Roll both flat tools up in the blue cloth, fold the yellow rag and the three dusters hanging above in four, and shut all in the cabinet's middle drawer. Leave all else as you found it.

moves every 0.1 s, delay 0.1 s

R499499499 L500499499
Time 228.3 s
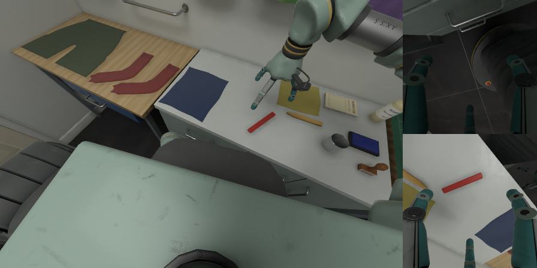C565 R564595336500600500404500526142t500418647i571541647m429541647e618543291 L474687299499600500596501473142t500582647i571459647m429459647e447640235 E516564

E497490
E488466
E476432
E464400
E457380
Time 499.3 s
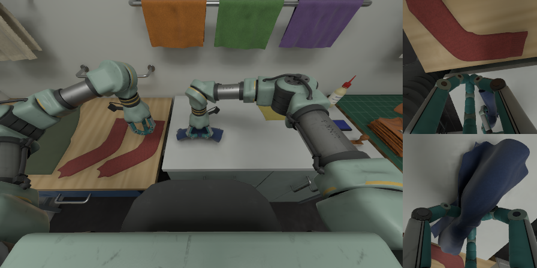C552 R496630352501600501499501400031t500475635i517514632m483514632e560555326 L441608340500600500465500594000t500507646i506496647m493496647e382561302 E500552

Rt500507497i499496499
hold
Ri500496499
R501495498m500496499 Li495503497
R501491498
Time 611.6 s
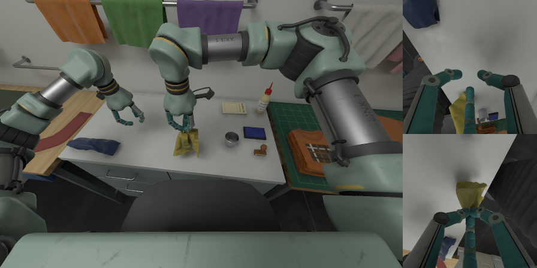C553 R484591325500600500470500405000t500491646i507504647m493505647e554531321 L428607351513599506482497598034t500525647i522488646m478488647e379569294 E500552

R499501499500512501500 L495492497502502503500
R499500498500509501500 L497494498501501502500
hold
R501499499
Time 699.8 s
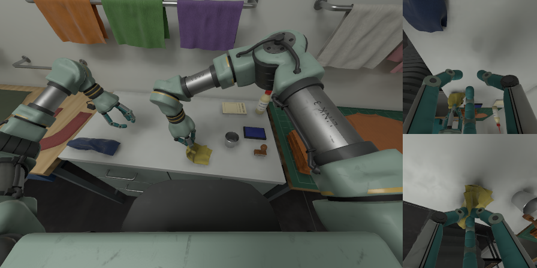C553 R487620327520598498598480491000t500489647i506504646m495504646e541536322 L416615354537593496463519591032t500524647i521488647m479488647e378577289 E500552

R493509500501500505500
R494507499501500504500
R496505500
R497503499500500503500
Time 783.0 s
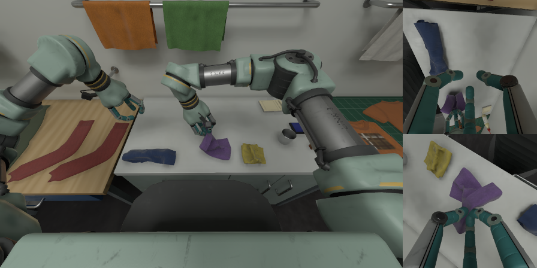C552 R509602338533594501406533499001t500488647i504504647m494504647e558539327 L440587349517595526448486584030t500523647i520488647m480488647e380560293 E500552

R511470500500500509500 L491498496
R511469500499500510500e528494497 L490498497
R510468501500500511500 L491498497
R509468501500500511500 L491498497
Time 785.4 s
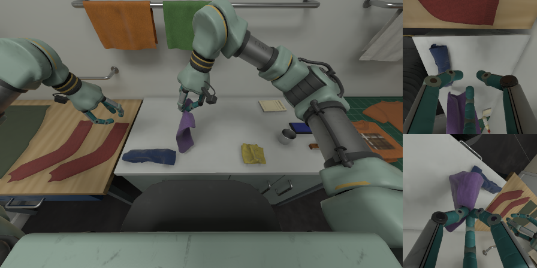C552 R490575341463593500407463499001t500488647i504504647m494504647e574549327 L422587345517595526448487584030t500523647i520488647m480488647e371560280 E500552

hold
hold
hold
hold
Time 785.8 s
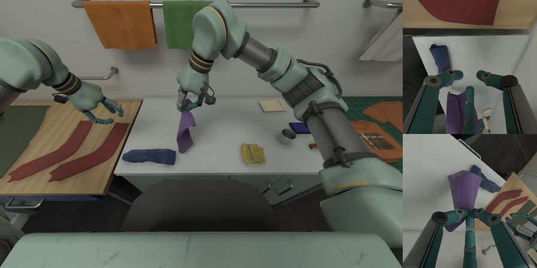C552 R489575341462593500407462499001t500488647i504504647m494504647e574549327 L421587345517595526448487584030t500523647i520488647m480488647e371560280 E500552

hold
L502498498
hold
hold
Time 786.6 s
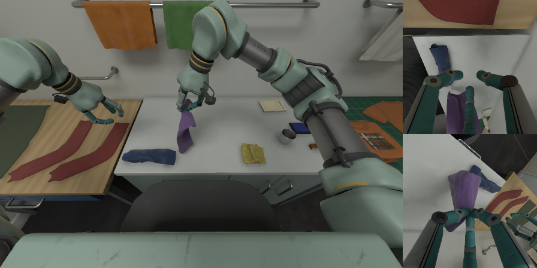C552 R489575341462593500407462499001t500488647i504504647m494504647e574549327 L422587345517595526448487584030t500523647i520488647m480488647e371560280 E500552

hold
hold
hold
hold
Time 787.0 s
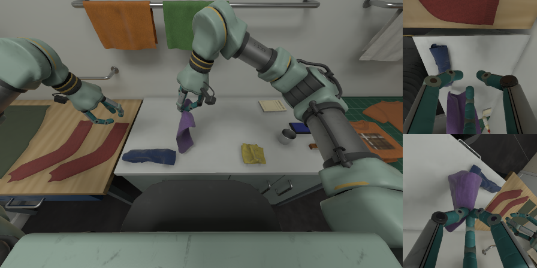C552 R489575341462593500407462499001t500488647i504504647m494504647e574549327 L422587345517595526448487584030t500523647i520488647m480488647e371560280 E500552

hold
hold
hold
hold
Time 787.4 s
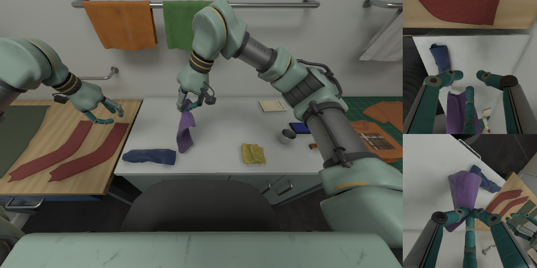C552 R489575341462593500407462499001t500488647i504504647m494504647e574549327 L422587345517595526448487584030t500523647i520488647m480488647e371560280 E500552

hold
hold
R501500500
R501502501500500499500
R501506504
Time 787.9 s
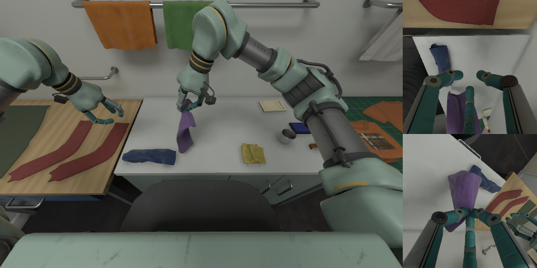C552 R489575341462593500407462499001t500488647i504504647m494504647e574549327 L422587345517595526448487584030t500523647i520488647m480488647e371560280 E500552

R502509506500500498500
R503513509
R504514509500500498500
R505515509500500498500
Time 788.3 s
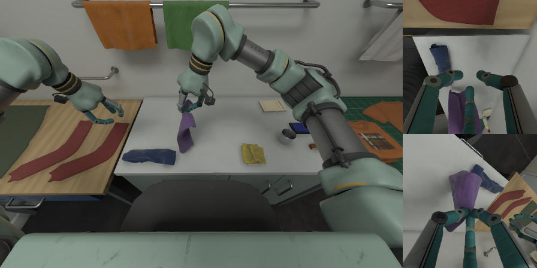C552 R490578343464593500407464499001t500488647i504504647m494504647e574550327 L422587345517595526448487584030t500523647i520488647m480488647e371560280 E500552

R507515508500500497500
R510514507501500497500
R514513506501500496500
R518512505501500496500
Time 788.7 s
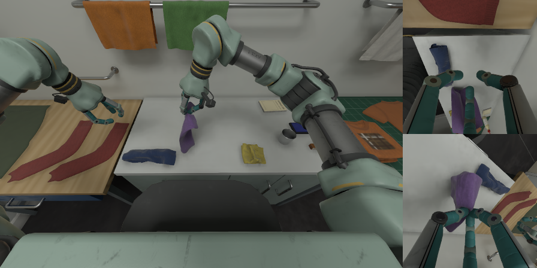C552 R492584346467594500406467499001t500488647i504504647m494504647e575551326 L422587345517595526448487584030t500523647i520488647m480488647e371560280 E500552

R522511504500500496500
R523511503500500496500
R523511502500500495500
R521512500500500495500
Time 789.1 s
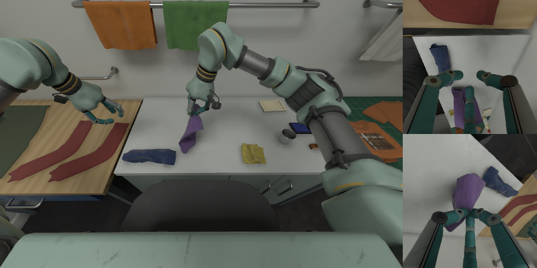C552 R498587348471596500404471499001t500488647i504504647m494504647e578552326 L422587345517595526448487584030t500523647i520488647m480488647e371560280 E500552

R520513500500500494500
R518514499500500494500
R518516499500500493500
R517516499500500493500
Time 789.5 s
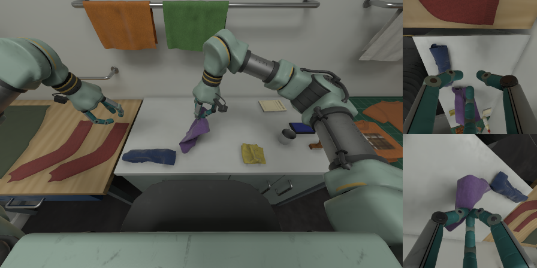C552 R504593348478598500402478499001t500488647i504504647m494504647e582552325 L422587345517595526448487584030t500523647i520488647m480488647e371560279 E500552

R517517499500500493500
R516517499500500494500
R516517499500500494500
R516517498500500494500
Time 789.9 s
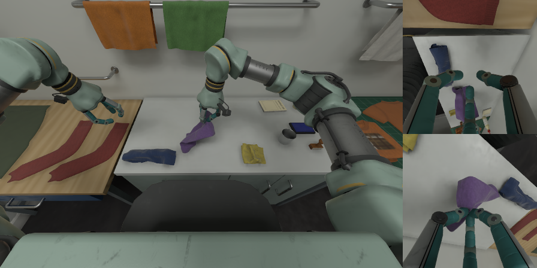C552 R510598348485599500401485499001t500488647i504504647m494504647e584553324 L422587345517595526448487584030t500523647i520488647m480488647e371560279 E500552

R516517499500500493500
R516517499501500493500
R516517499501500493500
R516517499500500493500
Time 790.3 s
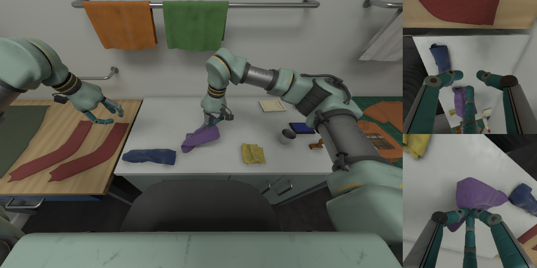C552 R515604348493600500400493499001t500488647i504504647m494504647e585554324 L422587345517595526448487584030t500523647i520488647m480488647e371560279 E500552

R516517499500500493500
R515517499500500494500
R515516499500500494500
R514515499500500494500
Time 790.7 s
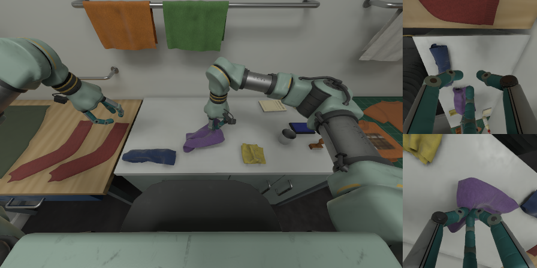C552 R520610348500600500400500499001t500488647i504504647m494504647e586555324 L422587345517595526448487584030t500523647i520488647m480488647e371560279 E500552

R513514499500500494500
R511512499501500495500
R509510499500500496500
R507507499
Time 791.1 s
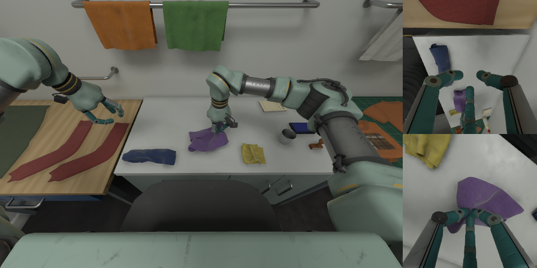C551 R517620348506600500400506499001t500488647i504504647m494504647e580560323 L415592344517595526448487584030t500523647i520488647m480488647e365564278 E500552

R505505499500500498500
hold
hold
hold
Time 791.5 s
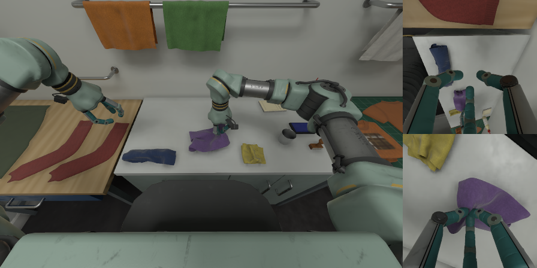C552 R525617348509600500400509499001t500488647i504504647m494504647e586556323 L422587345517595526448487584030t500523647i520488647m480488647e371560279 E500552

R501499499
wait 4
R500497499
R499495498
R496491498500499501500
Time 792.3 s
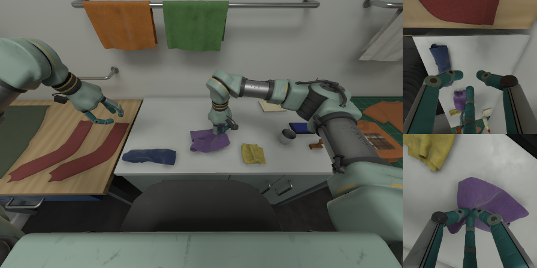C552 R525617348509600500400509499001t500488647i504504647m494504647e586556323 L422587345517595526448487584030t500523647i520488647m480488647e371560279 E500552

R494488498500498501500
R491485499500497502500
R489482499500496502500
R487479498500495503500
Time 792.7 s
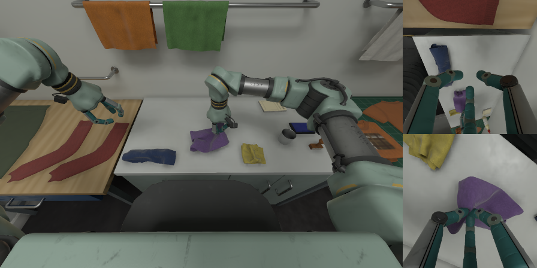C551 R516618348508600500400508496001t500488647i504504647m494504647e578558324 L415592344517595526448487584030t500523647i520488647m480488647e365564278 E500552

R486476497500494503500
R486474497500494503500
R486472497500494503500
R487472496499493504500
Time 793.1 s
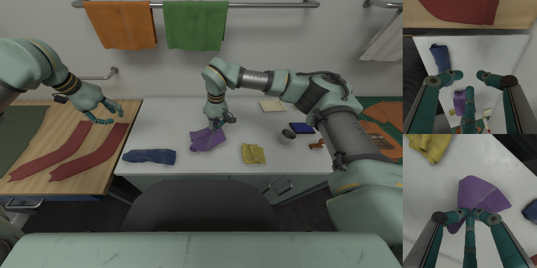C552 R519608348505600500401505491001t500488647i504504647m494504647e583551325 L422587345517595526448487584030t500523647i520488647m480488647e371560279 E500552

R490472496500492504500
R493472495500490503500
R496472495500488502500
R498472492500486501500
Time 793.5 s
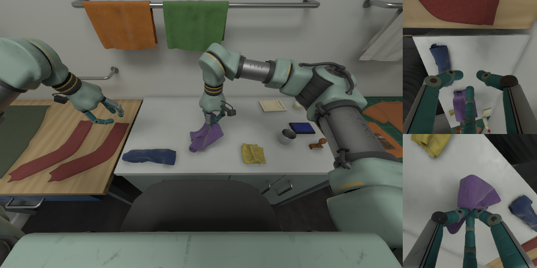C552 R515598347501600500402501481001t500488647i504504647m494504647e581544325 L422587345517595526448487584030t500523647i520488647m480488647e371560279 E500552

R499472490500485501500
R499472487500484500500
R500472486500484500500
R500473484499483500500
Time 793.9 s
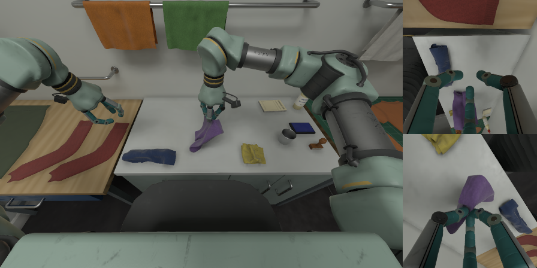C552 R514589344500600500406500465001t500488647i504504647m494504647e581537324 L422587345517595526448487584030t500523647i520488647m480488647e371560279 E500552

R500474482500483500500
R500476481500483500500
R500478480500483500500
R500481480500483500500
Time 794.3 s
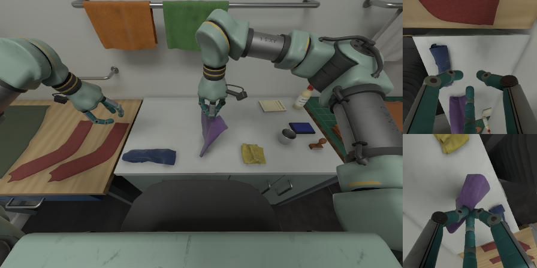C552 R513581339500600500415500448001t500488647i504504647m494504647e581531323 L422587345517595526448487584030t500523647i520488647m480488647e371560280 E500552

R501484479499483500500
R501489479499484500500
R502492480499484500500e501498499
R502496480498484501500
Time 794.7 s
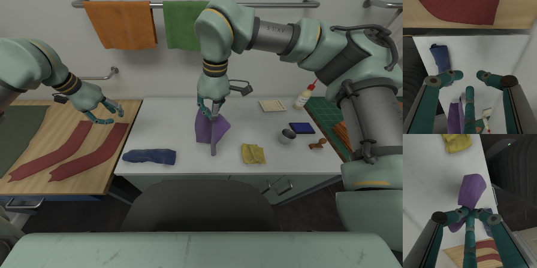C552 R513577333500600500425500434001t500488647i504504647m494504647e582528323 L422587345517595526448487584030t500523647i520488647m480488647e371560280 E500552

R504498480498483501500
R505499479497483501500
R506499478497483501500
R507499478496484501500
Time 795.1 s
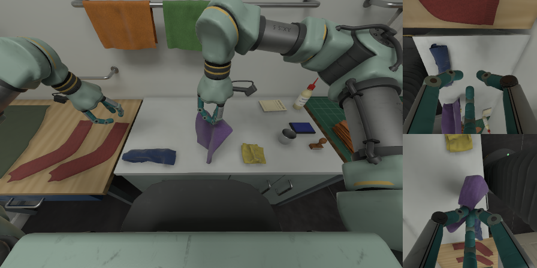C551 R513575326500600497438498421001t500488647i504504647m494504647e582527320 L421586346518595525450487586030t500523647i520488647m480488647e369558282 E500552

R509499478496484501500
R510500477496484501500
R510500477496484502500
R510501476496484502500
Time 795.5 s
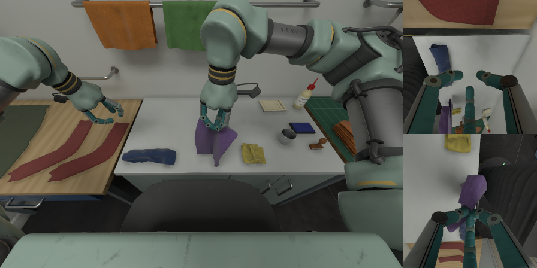C551 R515575319499600493454493412001t500488647i504504647m494504647e585528319 L421586346518595525450487586030t500523647i520488647m480488647e369558282 E500552

R510500476497484501500
R510500476497484501500
R509500476497484501500
R508501476496484501500
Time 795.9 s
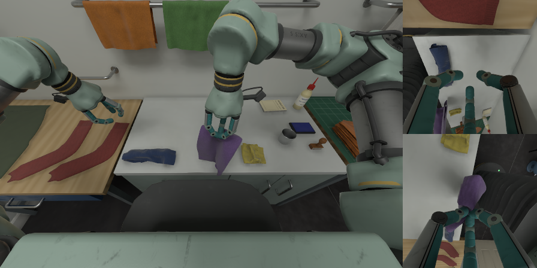C551 R515579310499599489473490404001t500488647i504504647m494504647e584533319 L417590342517595526448487584030t500523647i520488647m480488647e367562277 E500552

R507503476496485501500
R506509474496487501500
R505516472496489502500
R504524472495490502500
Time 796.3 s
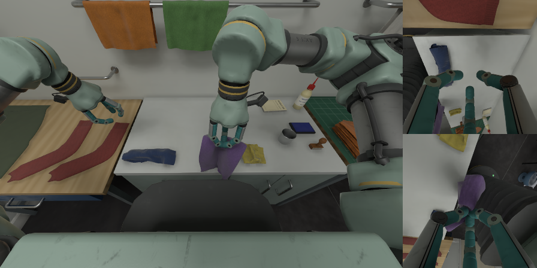C551 R517581302500599485489485402001t500488647i504504647m494504647e585535320 L417590342517595526448487584030t500523647i520488647m480488647e367562277 E500552

R504529475495491502500
R503533482496492501500
R503534489497494501500
R502535495499497501500
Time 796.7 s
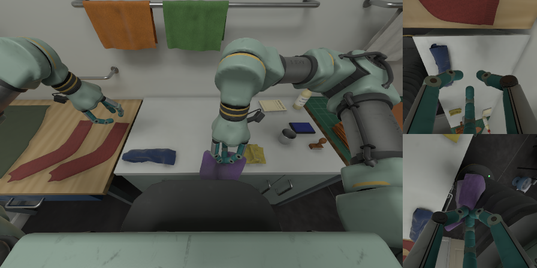C551 R520587296500598480496480402001t500488647i504504647m494504647e588540320 L421586347518595525450487586030t500523647i520488647m480488647e369558282 E500552

R501536499501498501500
R501537502
R501537503502500500500
R501535504502500500500
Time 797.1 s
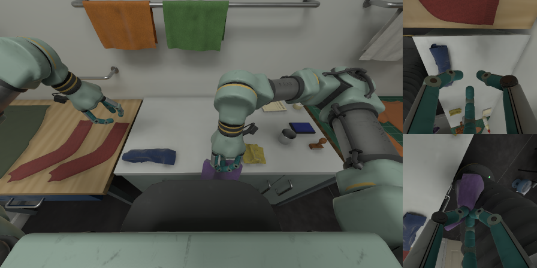C551 R518601294500598480502480402001t500488647i504504647m494504647e585550321 L417590342517595526448487584030t500523647i520488647m480488647e367562277 E500552

R501532506504500500500
R501529511506500500500
R501526516509500500500
R501523522511500500500
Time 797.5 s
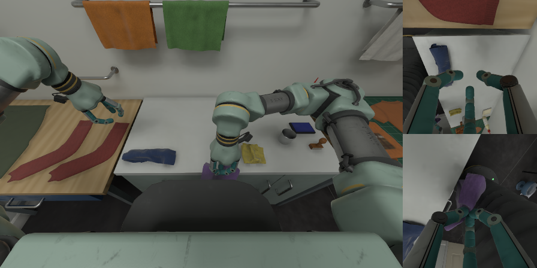C551 R518614297500599485502485401001t500488647i504504647m494504647e586557321 L417590342517595526448487584030t500523647i520488647m480488647e367562277 E500552

R501520527512500501500
R501515529511500501500
R501510529510500500500
R500506527510500500500
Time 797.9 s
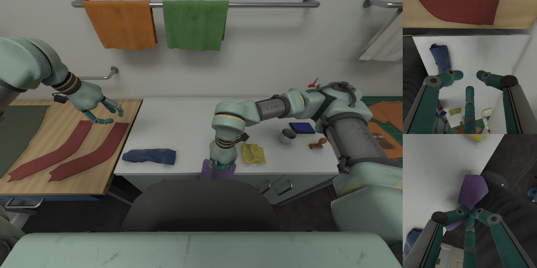C551 R520616308500600496499496400001t500488647i504504647m494504647e590554320 L421586347518595525450487586030t500523647i520488647m480488647e369558282 E500552

R500503525509500500500
R500502523508500500500
R501501522507500500500
R501500520506500500500
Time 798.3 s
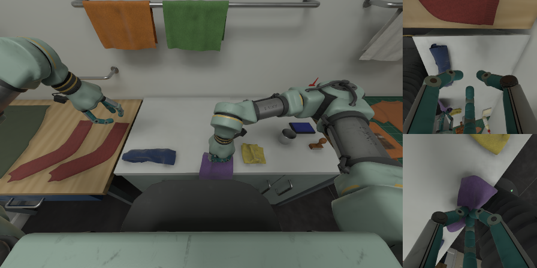C551 R517622315500600506502506400001t500488647i504504647m494504647e587557320 L417590342517595526448487584030t500523647i520488647m480488647e367562277 E500552

R501500518506500501500
R501499515505500501500
R501499512504500500500
R501499509503500500500
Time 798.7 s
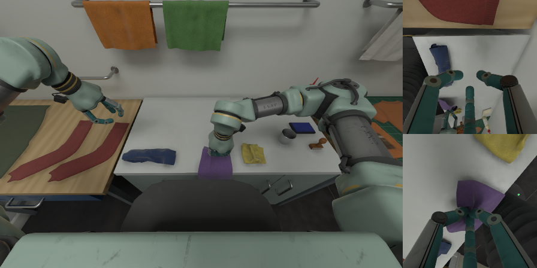C551 R517622321500599511502511401001t500488647i504504647m494504647e587556320 L417590342517595526448487584030t500523647i520488647m480488647e367562277 E500552

R500499506
hold
hold
hold
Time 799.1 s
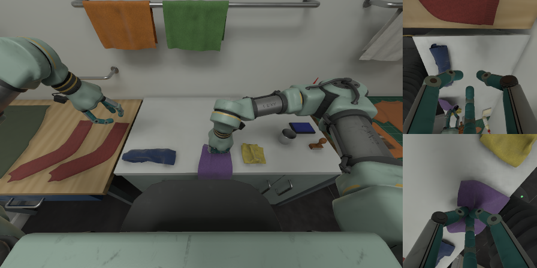C551 R517622324500599514502514401001t500488647i504504647m494504647e587555320 L417590342517595526448487584030t500523647i520488647m480488647e367562277 E500552

hold
hold
R501499499
hold
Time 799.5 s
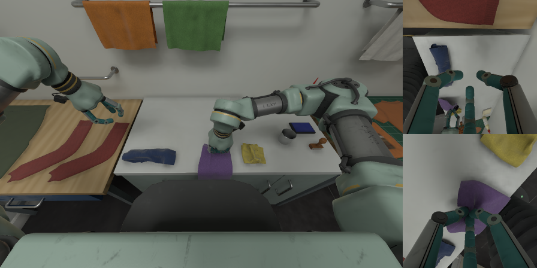C551 R517622324500599514502514401001t500488647i504504647m494504647e587555320 L417590342517595526448487584030t500523647i520488647m480488647e367562277 E500552

hold
hold
hold
hold
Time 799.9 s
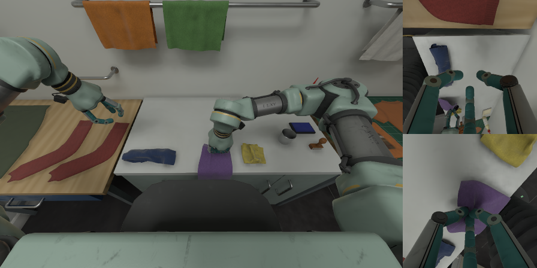C551 R517622324500599514502514401001t500488647i504504647m494504647e587555320 L417590342517595526448487584030t500523647i520488647m480488647e367562277 E500552

hold
hold
hold
R501499502
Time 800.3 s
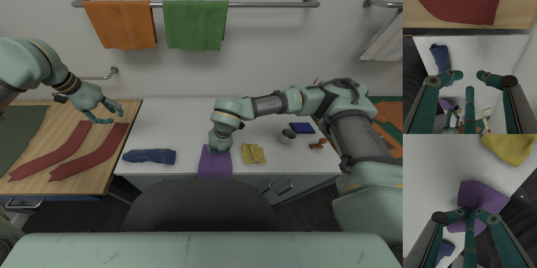C551 R517622324500599514502514401001t500488647i504504647m494504647e587555320 L417590342517595526448487584030t500523647i520488647m480488647e367562277 E500552

R501499505
R501499510501500500500
R501499514
R501500518
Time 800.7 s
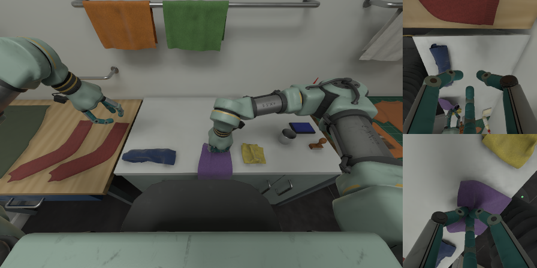C551 R517622326500599514502514401001t500488647i504504647m494504647e587555320 L417590342517595526448487584030t500523647i520488647m480488647e367562277 E500552

R501501522501500500500
R501501523502500500500
R501501524
R500501524502500500500
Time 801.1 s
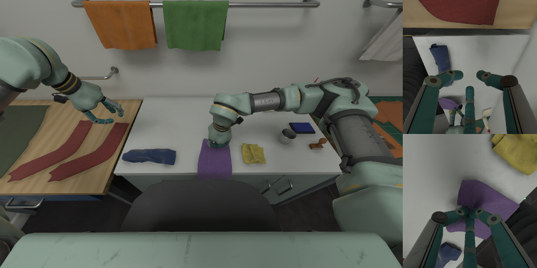C551 R517623332500599515502515401001t500488647i504504647m494504647e587555320 L417590342517595526448487584030t500523647i520488647m480488647e367562277 E500552

R500501524
R500501524502500500500
R501501523
R501502523
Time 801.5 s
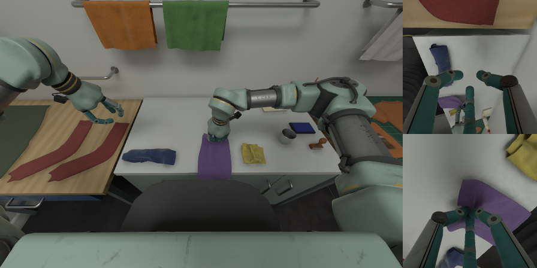C551 R517624340500599516502516401001t500488647i504504647m494504647e586555321 L417590342517595526448487584030t500523647i520488647m480488647e367562277 E500552

R501502523
R501502524
R501502525
R501502524
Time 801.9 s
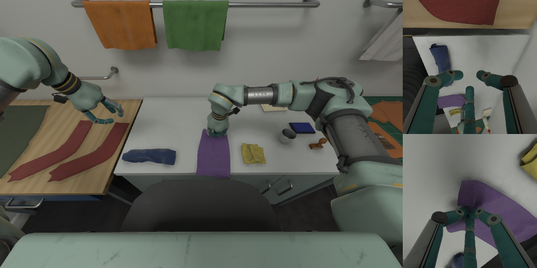C551 R517625349500599517502517401001t500488647i504504647m494504647e584556321 L417590342517595526448487584030t500523647i520488647m480488647e367562277 E500552

R500503524
R500504523500500501500
R500504523499500501500
R501505522498500500500
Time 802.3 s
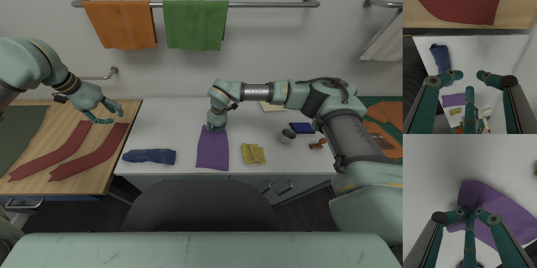C551 R517626357500599517502517401001t500488647i504504647m494504647e582557322 L417590342517595526448487584030t500523647i520488647m480488647e367562277 E500552

R501506522497500500500
R501507519496500500500
R501507517
R501505512497500500500
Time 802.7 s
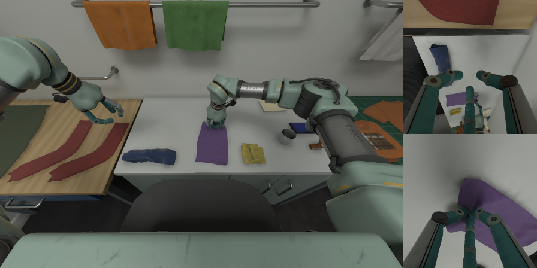C551 R517629364500599513502513401001t500488647i504504647m494504647e577558323 L417590342517595526448487584030t500523647i520488647m480488647e367562277 E500552

R501503508
R501501504
hold
hold
